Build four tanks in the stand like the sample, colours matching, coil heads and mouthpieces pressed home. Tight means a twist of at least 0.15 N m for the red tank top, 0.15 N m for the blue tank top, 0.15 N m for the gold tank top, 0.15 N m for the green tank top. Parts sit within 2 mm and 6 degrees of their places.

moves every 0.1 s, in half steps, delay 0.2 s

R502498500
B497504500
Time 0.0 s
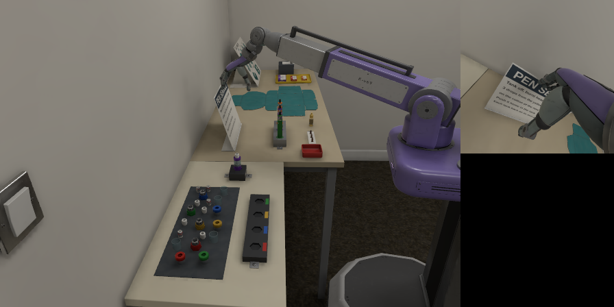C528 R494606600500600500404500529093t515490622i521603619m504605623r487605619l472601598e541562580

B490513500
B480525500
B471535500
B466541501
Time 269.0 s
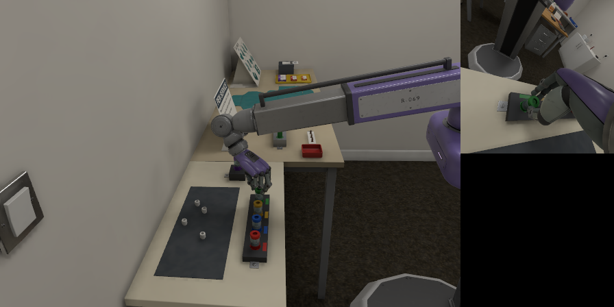C528 R509653479500600500582500443022t515527622i524565623m506564624r491532579l482532570e509598488

Rt501510498i499498500m500493499r500499498l500500499
Rt501514496i499497499m500492498r500499496l501499496
R502498500500502500500i499496499
R502500500500508500500i499495499m500492497r500499496l502499496
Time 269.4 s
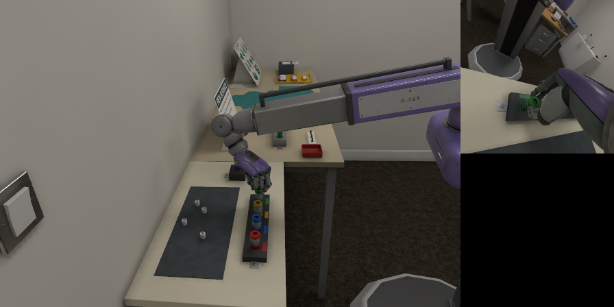C528 R509653479500600500582500443020t515528622i524564623m506563624r491531577l482532568e509598488

R502500502500522500500r500499496l502500496
R502500502500538500500m499491497r500499496l501500496
R502500502500566502500r500499496l501499496
R502500502500592502500t501514496i499494498m499490496r500499496l500499496
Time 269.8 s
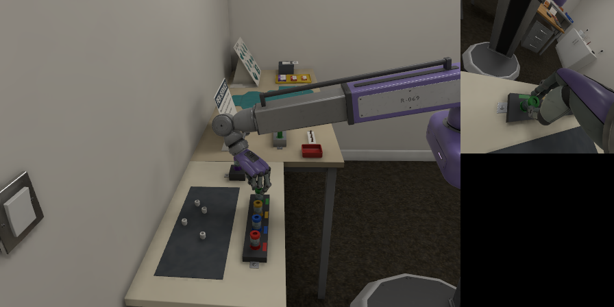C528 R509653479500600500576500435019t515529622i524564623m507563624r491530573l484531564e509598490

R502500502500612502500t501515495i499493498r500499496l500500496
R502500502500616502500r500499496
R502500502500618502500m500490496r500500496
R502500502500618502500r500500496l500500499
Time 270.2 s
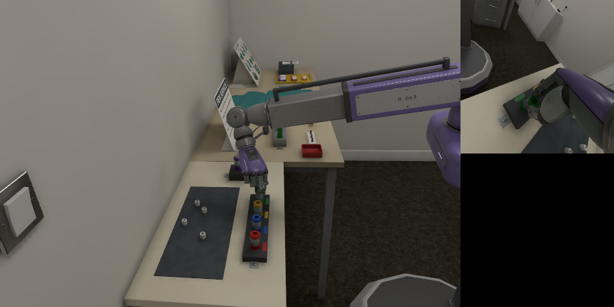C528 R509653479500600501524501403019t515529622i524563623m506563623r492529569l483531558e520598498

R504500502500618502500
R504500502500618502500
R504500502500616502500r500500497
R504500502502616502500
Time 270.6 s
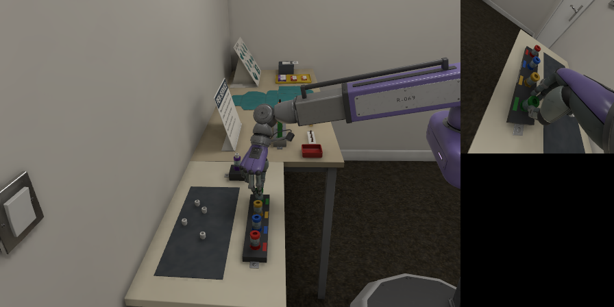C528 R509653479501600500447501415019t515529622i524563623m506563623r492529566l483531557e541598499

R504500500502612502500
R502500500502604502500
R502500500502600502500
R502500498502598502500
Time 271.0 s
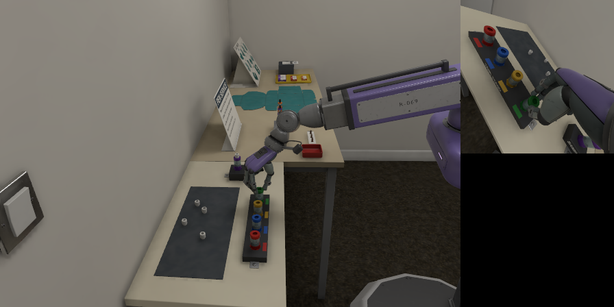C528 R509653479501600500403501476019t515529622i524563623m506563623r492528565l483531556e557597487

R502500498502598500500
R502500500502604500500
R502500502502610500500
R502500500504616500500i499494499m499489496
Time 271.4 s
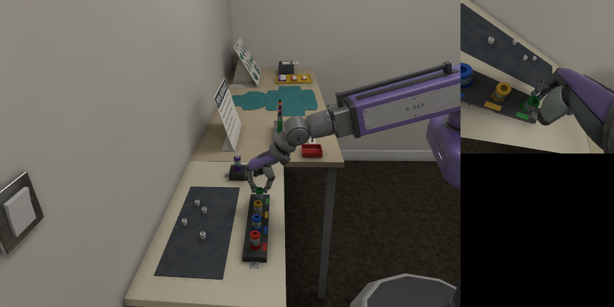C528 R509653479501600499409501542019t515529622i524563623m506563623r492528564l483531556e561597473

R502500500504618500500
R500500500502618498500
R500500500500616498500
R500500500500616498500
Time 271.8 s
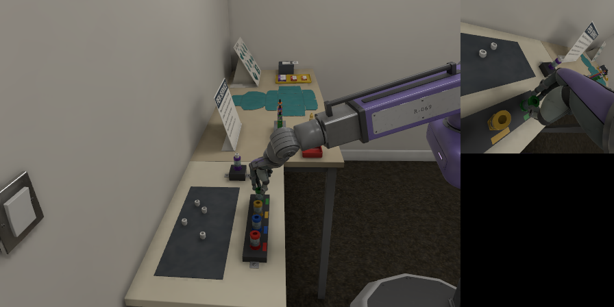C528 R509653479499600500465500594019t515529622i524563623m506563623r492528564l483531556e550597458

R502500500500618498500
R502500500500618498500
R500500500500616498500
R500500500498600498500
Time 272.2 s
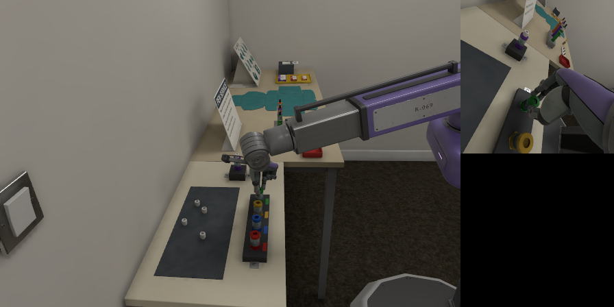C528 R509653479499600500550501586019t515529622i524563623m505563623r492528564l483531556e524598455

R502500502498578498500t501514496m500489495
R502500502498546498500
hold
hold
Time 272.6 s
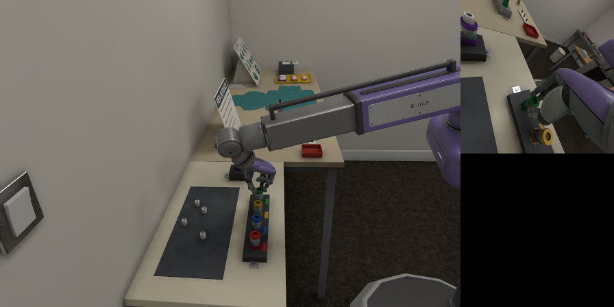C528 R509653479499600501587500550019t515529622i524563623m506562623r492528564l483531556e513598462

hold
R502498500500500500500t500508498i499497499m500494498r500500499
Rt500501500i500499500m500499500r500500499
Rt500499500i500501500m500501500r499500500l500500499
R500498502500496500500i500501500r499500500l500500499
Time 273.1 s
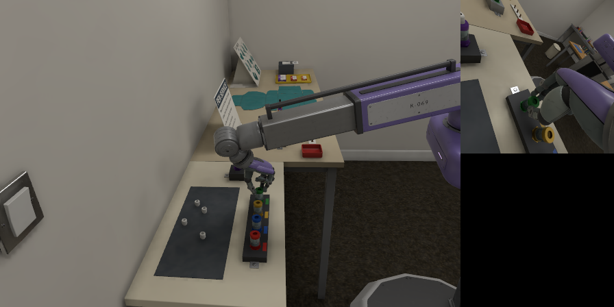C528 R509653479500600500589500546019t515528622i524563623m506562623r492528564l483531556e511599464

R502498502500476500500t500499500i500501500m500501500r500500499l500500501
R502498502500450500500i500501500r501500500l500500501
R502498500500420500500t500496500i500505500m500504500
R502498500500398500500t500496500i500506500m500508499r500500504l500500502
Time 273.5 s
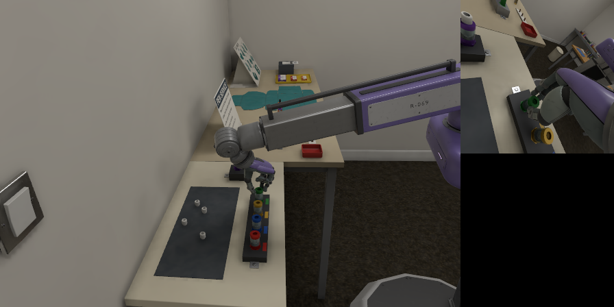C528 R509653479500600500580500559023t515527622i524565623m506564624r492528565l483531556e514598461

R504498500500388500500m500506499r499502509l500501507
R504498500500384500500t500500499r499501509l500501511
R502496502500384502500t500501500r499502508l500501507
R502496500500382502500m501500500r500501503l500500504
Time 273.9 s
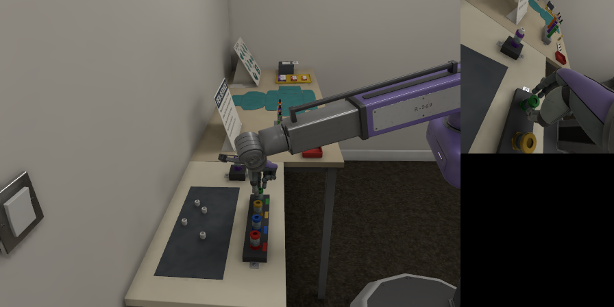C528 R509654479501600500531500595033t515523622i524571623m506571623r492529571l483531561e526598455

R502496500500382502500r500501502l500501502
R504498500500382502500r500501502l500501505
R504498502500384502500
R504498502500386504500
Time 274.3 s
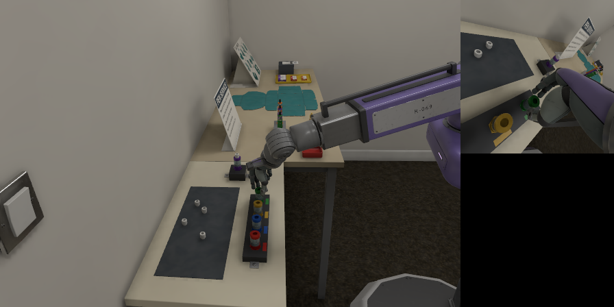C528 R509653479501600500453501588032t515524622i524571623m507571623r491531576l482532567e547597457

R502498502498392502500
R502496502498398502500
R500496504498400502500l500500501
R500496504498402504500
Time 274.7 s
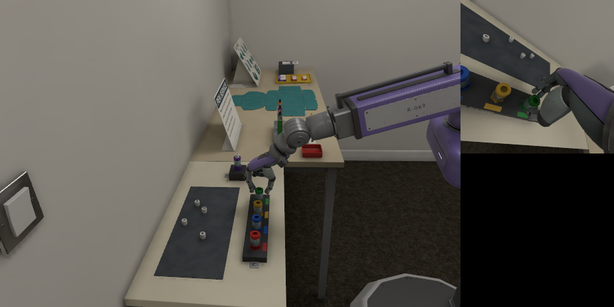C528 R509654479502600501405501532032t515524622i524571623m507571623r491531579l482532570e560597470

R500498504498400502500
R500498502496394502500
R500498502496388500500
R500496502496382500500
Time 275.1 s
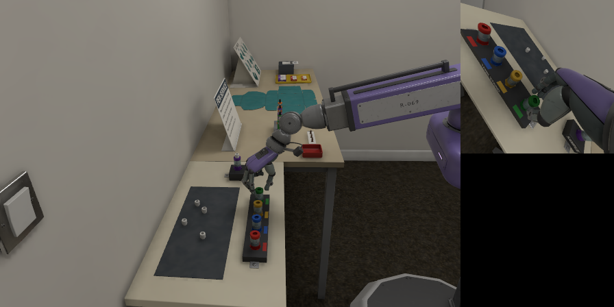C528 R509654479501600502410501457032t515524622i524571623m507571623r491531579l482532570e556597489

R500496502498380500500
R500496502498382500500
R500496500498384498500
R500496500498384496500
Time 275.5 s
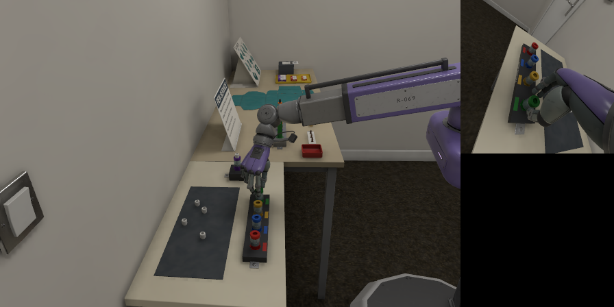C528 R509653479499600502467501405032t515524622i524571623m507571623r491531579l482532570e539598500

R500496500498384496500
R500498502498382498500
R500498500498388498500
R502498500500408496500
